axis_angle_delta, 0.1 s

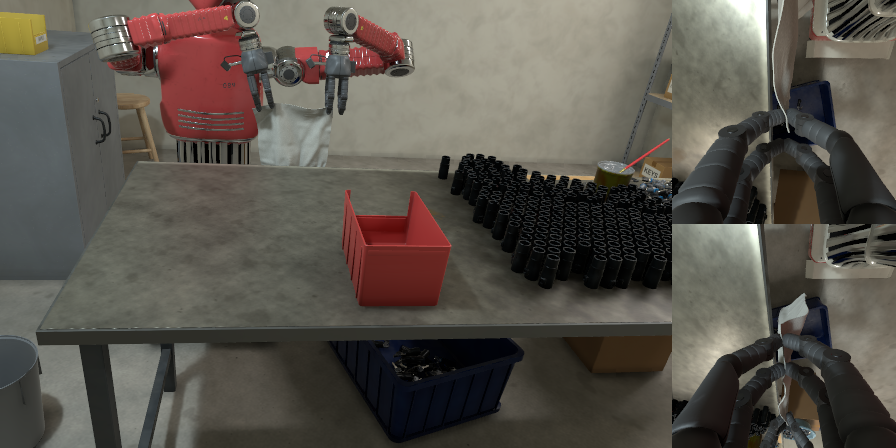R 349 166 921, 9 26 -96, -100 0 -10, 0, tips 18 -7 148, 18 6 147, -18 6 148, -18 -5 147. L 350 366 918, 10 0 -100, -100 0 -10, 0, tips 20 7 148, 18 -5 148, -18 -4 147, -18 5 148. Camera 1848 148 1298, -88 15 -44, 13 99 8

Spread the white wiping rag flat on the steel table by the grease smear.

right position: 0.0 0.0 0.0; thumb: 0.0 3.9 -3.0; index: 0.0 -4.9 -4.3; middle: 0.0 -5.1 -4.6; ring: 0.0 4.9 -4.4
left position: 0.0 0.0 0.0; thumb: -0.1 -3.9 -2.9; index: 0.0 5.0 -4.6; middle: 0.0 4.8 -4.4; ring: 0.0 -4.9 -4.5
